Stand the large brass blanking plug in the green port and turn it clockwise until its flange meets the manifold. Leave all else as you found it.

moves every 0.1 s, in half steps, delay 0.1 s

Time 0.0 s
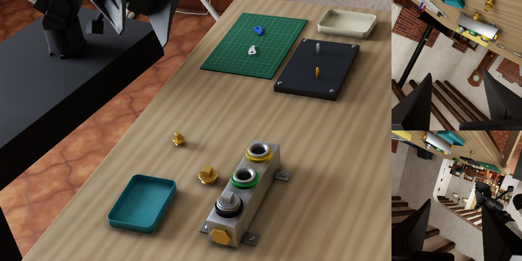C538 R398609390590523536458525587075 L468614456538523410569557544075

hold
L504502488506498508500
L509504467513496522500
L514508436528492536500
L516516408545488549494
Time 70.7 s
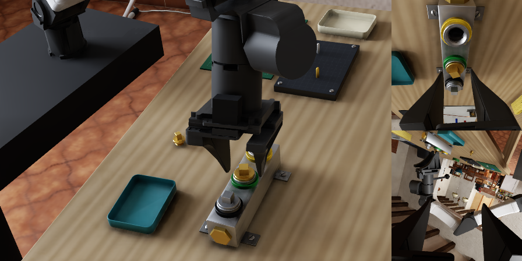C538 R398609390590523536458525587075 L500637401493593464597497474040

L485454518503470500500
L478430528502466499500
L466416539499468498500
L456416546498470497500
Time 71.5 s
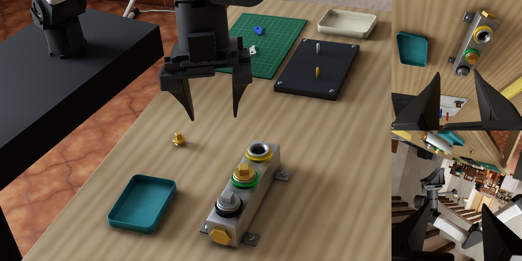C538 R398609390590523536458525587075 L491620412504594465600498505050

L474474533
L484482516
hold
hold
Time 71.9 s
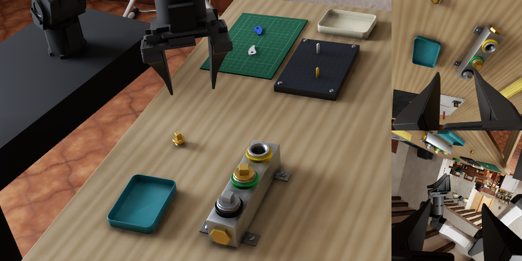C538 R398609390590523536458525587075 L486616419506594466599498513050

L499494498498498497500
hold
hold
hold
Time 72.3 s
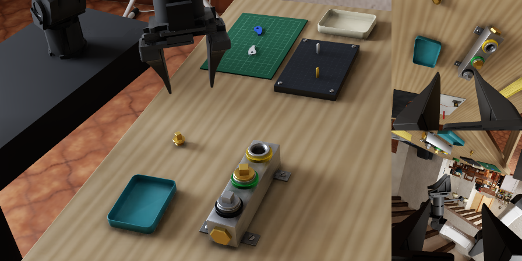C538 R398609390590523536458525587075 L485616419507594466599498514050

hold
hold
hold
hold
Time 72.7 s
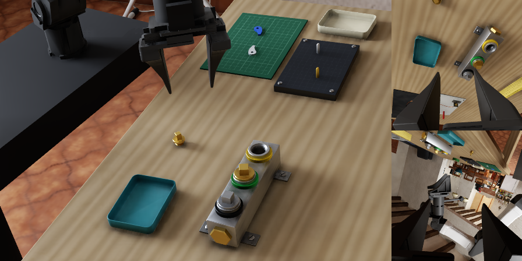C538 R398609390590523536458525587075 L485616419507594466599498514050

done
